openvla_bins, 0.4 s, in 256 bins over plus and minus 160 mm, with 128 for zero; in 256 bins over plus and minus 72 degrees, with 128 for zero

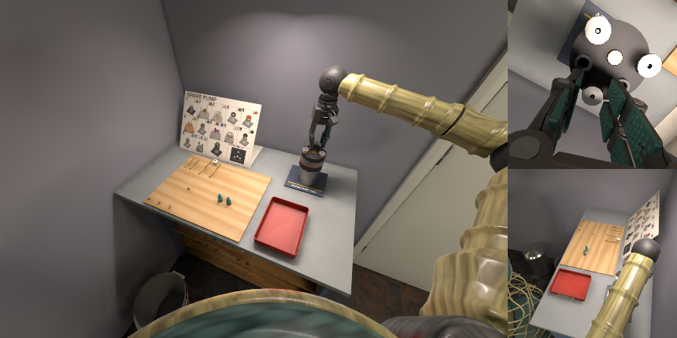R 256 -115 779, 0 74 68, -99 -9 11, 32. Base. Head -13 43. Camera 1524, 0 -73 -68

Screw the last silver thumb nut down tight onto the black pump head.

128 128 128 128 88 91 30 128 128 128 128 128
